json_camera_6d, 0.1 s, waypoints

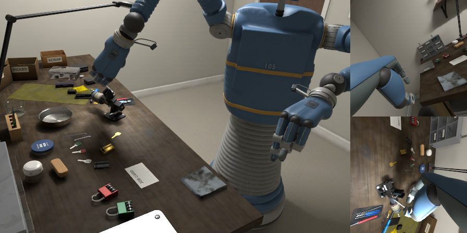R -317 -176 1413, -40 25 88, -45 78 -43, 5, tips 26 53 198, 29 97 200, 11 70 119, -18 65 107. L 340 123 1004, -35 92 15, 59 10 80, 25, tips 27 -39 198, 27 -111 200, 11 -70 120, -18 -65 107. Camera 763, 6 -87 -49
{"right": {"position": [-0.317, -0.176, 1.413], "rotation": [0.799, 0.567, 0.201, -0.449, 0.784, -0.429], "gripper": 0.005, "thumb": [0.026, 0.053, 0.198], "index": [0.029, 0.097, 0.200], "middle": [0.011, 0.070, 0.119], "ring": [-0.018, 0.065, 0.107]}, "left": {"position": [0.340, 0.123, 1.004], "rotation": [-0.722, -0.372, 0.583, 0.594, 0.097, 0.799], "gripper": 0.025, "thumb": [0.027, -0.039, 0.198], "index": [0.027, -0.111, 0.200], "middle": [0.011, -0.070, 0.120], "ring": [-0.018, -0.065, 0.107]}}

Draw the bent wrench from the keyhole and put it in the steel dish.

{"right": {"position": [-0.330, -0.166, 1.439], "rotation": [0.801, 0.566, 0.196, -0.449, 0.784, -0.428], "gripper": 0.005, "thumb": [0.026, 0.052, 0.198], "index": [0.029, 0.097, 0.200], "middle": [0.011, 0.070, 0.119], "ring": [-0.018, 0.064, 0.106]}, "left": {"position": [0.340, 0.122, 1.004], "rotation": [-0.725, -0.381, 0.575, 0.589, 0.091, 0.803], "gripper": 0.026, "thumb": [0.027, -0.038, 0.198], "index": [0.027, -0.111, 0.199], "middle": [0.011, -0.070, 0.120], "ring": [-0.018, -0.064, 0.106]}}
